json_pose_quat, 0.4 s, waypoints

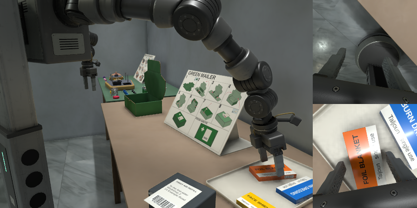R 341 -787 818, 19 -17 -97, -66 -75 0, 76. L 372 249 933, 1 0 -100, 0 -100 0, 70. Base. Camera -381 -977 1200, 71 66 -26, 67 -74 -2
{"right": {"position": [0.341, -0.787, 0.818], "rotation": [0.047, 0.928, -0.350, 0.120], "gripper": 0.076}, "left": {"position": [0.372, 0.249, 0.933], "rotation": [0.000, 1.000, -0.001, 0.005], "gripper": 0.070}, "base": [0.000, 0.000, 0.000]}

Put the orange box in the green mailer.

{"right": {"position": [0.342, -0.788, 0.802], "rotation": [0.047, 0.928, -0.349, 0.121], "gripper": 0.072}, "left": {"position": [0.372, 0.248, 0.932]}, "base": [0.000, 0.000, -0.001]}
